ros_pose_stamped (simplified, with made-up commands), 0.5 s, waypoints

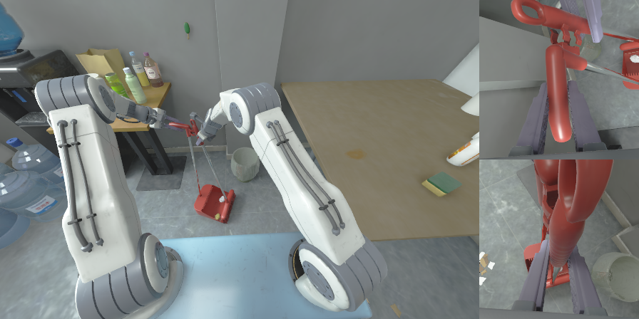R 850 163 724, 39 43 -82, 79 -61 5, 21. L 884 246 795, 44 -56 -70, -74 21 -63, 22. Camera 238 -4 1276, 66 -4 -75, -5 -100 0
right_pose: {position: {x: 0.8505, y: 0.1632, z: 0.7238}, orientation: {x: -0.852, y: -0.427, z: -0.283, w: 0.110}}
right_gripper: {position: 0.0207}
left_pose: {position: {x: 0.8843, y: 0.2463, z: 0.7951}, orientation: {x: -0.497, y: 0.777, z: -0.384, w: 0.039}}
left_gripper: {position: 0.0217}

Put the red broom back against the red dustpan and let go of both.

right_pose: {position: {x: 0.8511, y: 0.1636, z: 0.7232}, orientation: {x: -0.849, y: -0.428, z: -0.290, w: 0.113}}
right_gripper: {position: 0.0557}
left_pose: {position: {x: 0.8844, y: 0.2463, z: 0.7957}, orientation: {x: -0.500, y: 0.776, z: -0.382, w: 0.041}}
left_gripper: {position: 0.0557}
